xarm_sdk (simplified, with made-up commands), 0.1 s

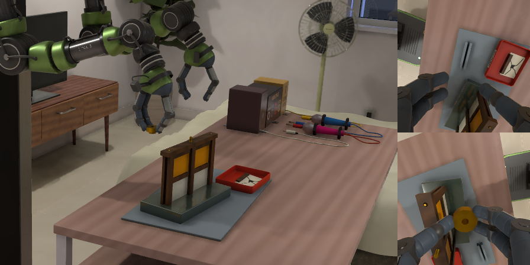R 574 -120 232, -2 0 -100, -99 10 2, 21, tips 0 -19 144, 12 20 146, -12 19 146. L 535 173 256, -1 0 -100, 96 28 -1, 40, tips 0 29 146, 12 -28 147, -12 -28 146. Base. Camera 1440 -1504 700, -45 85 -28, 87 48 6
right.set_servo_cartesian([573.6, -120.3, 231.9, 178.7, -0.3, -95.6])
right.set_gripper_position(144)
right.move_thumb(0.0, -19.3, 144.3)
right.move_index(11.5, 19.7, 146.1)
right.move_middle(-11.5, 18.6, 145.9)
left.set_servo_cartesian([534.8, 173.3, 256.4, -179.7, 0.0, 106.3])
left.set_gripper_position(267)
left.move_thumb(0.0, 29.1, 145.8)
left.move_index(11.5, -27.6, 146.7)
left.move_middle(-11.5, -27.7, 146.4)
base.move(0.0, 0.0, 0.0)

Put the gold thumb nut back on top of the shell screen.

right.set_servo_cartesian([595.6, -54.4, 230.1, 178.6, -0.1, -86.4])
right.set_gripper_position(43)
right.move_thumb(0.0, -6.2, 139.4)
right.move_index(11.5, 8.4, 142.5)
right.move_middle(-11.5, 8.2, 142.0)
left.set_servo_cartesian([507.7, 226.3, 258.1, -180.1, 0.2, 111.0])
left.set_gripper_position(264)
left.move_thumb(0.0, 29.0, 145.9)
left.move_index(11.5, -27.5, 146.6)
left.move_middle(-11.5, -27.6, 146.3)
base.move(0.0, -0.1, 0.0)
